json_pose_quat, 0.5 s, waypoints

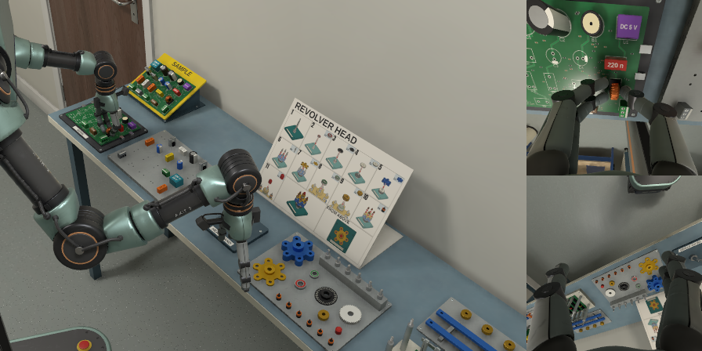R 509 -358 243, 0 0 -100, 0 100 0, 126, tips 0 -75 146, 12 74 147, -12 74 147. L 331 474 24, -2 2 -100, 44 -90 -3, 15, tips 0 17 146, 12 -16 147, -12 -15 146. Base. Camera 229 -1244 1245, 27 72 -64, 95 -30 6
{"right": {"position": [0.509, -0.358, 0.243], "rotation": [0.001, 0.000, -1.000, 0.000], "gripper": 0.126, "thumb": [0.000, -0.075, 0.146], "index": [0.012, 0.074, 0.147], "middle": [-0.012, 0.074, 0.147]}, "left": {"position": [0.331, 0.474, 0.024], "rotation": [0.012, -0.974, -0.227, 0.006], "gripper": 0.015, "thumb": [0.000, 0.017, 0.146], "index": [0.012, -0.016, 0.147], "middle": [-0.012, -0.015, 0.146]}, "base": [0.000, 0.000, 0.000]}

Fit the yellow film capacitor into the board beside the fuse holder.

{"right": {"position": [0.509, -0.357, 0.244]}, "left": {"position": [0.342, 0.462, 0.057], "gripper": 0.020, "thumb": [0.000, 0.020, 0.146], "index": [0.012, -0.018, 0.147], "middle": [-0.012, -0.018, 0.146]}, "base": [0.000, 0.000, -0.001]}
